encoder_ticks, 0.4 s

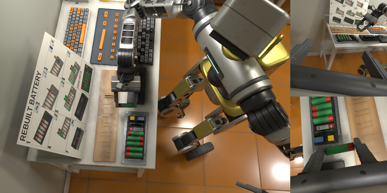R joints 41 46 -54 123 -117 69 -5, 392 -71 88, 22 53 -82, 92 -39 0, 64. L joints -41 31 76 117 130 -93 121, 224 407 239, 63 -72 -29, -74 -67 4, 110. Torso joints 384. Base. Camera 499 264 1059, -18 -32 -93, -92 40 4
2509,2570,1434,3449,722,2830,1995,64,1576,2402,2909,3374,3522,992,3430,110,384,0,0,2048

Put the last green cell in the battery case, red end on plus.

2527,2380,1349,3403,545,2888,2152,56,1576,2402,2909,3375,3522,992,3430,110,384,0,0,2048
